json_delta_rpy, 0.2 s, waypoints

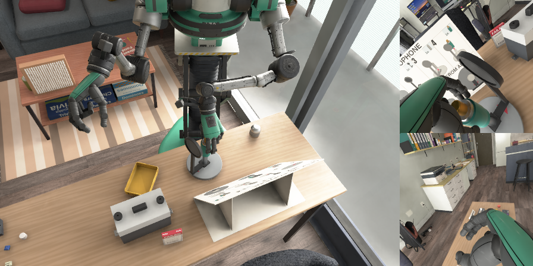R 622 -348 495, 69 30 -66, 41 -91 1, 27, tips 15 26 125, 24 67 126, 7 68 126, -10 40 66, -21 39 59. L 463 -23 163, 0 -2 -100, -96 -28 0, 53, tips 15 -13 124, 23 -81 125, 6 -81 126, -10 -40 66, -21 -38 59. Base. Camera 1107 -125 1109, -59 7 -80, 5 100 4

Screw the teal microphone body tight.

{"right": {"position": {"x": 0.1, "y": 0.1, "z": 0.5}, "grip": 0.29, "thumb": {"thumb_x": -0.1, "thumb_y": 0.1, "thumb_z": 0.0}, "middle": {"middle_x": 0.0, "middle_y": 0.7, "middle_z": -0.2}, "ring": {"ring_x": -0.1, "ring_y": 0.0, "ring_z": -0.2}, "little": {"little_x": 0.1, "little_y": -0.1, "little_z": -0.2}}, "left": {"position": {"x": -0.7, "y": 0.5, "z": -0.4}, "rotation": {"roll": 0.7, "pitch": 0.2, "yaw": 7.5}, "grip": 0.56, "thumb": {"thumb_x": -0.1, "thumb_y": -0.1, "thumb_z": 0.0}, "index": {"index_x": 0.0, "index_y": 0.1, "index_z": 0.0}, "middle": {"middle_x": 0.0, "middle_y": -0.4, "middle_z": 0.0}, "little": {"little_x": 0.5, "little_y": -0.2, "little_z": -0.5}}}
